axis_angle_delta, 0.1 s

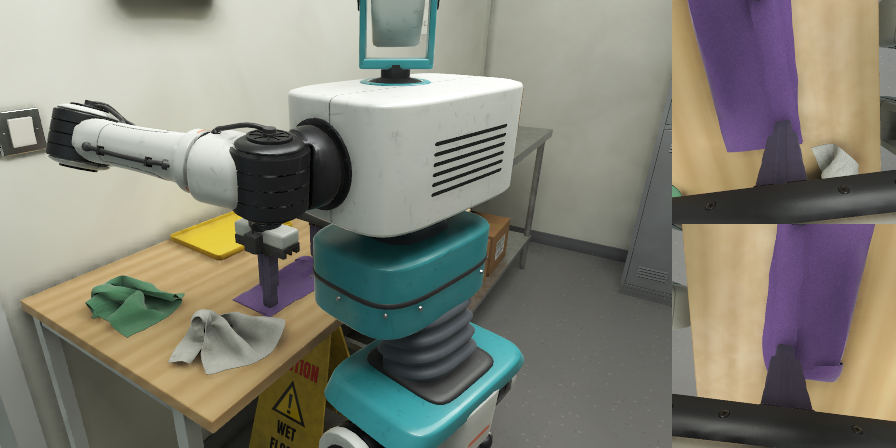R 345 -84 23, -1 0 -100, 99 14 -1, 0. L 314 76 20, 0 0 -100, -98 -18 0, 0. Base. Camera -396 549 536, 68 -63 -38, -68 -73 -1

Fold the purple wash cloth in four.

right position: 0.1 0.0 -0.5; rotation: 0.18 -0.96 -0.20 0.2
left position: 0.0 0.0 -0.4; rotation: -0.33 -0.89 0.32 0.1; gripper: 0.0
base: 0.0 0.0 0.0
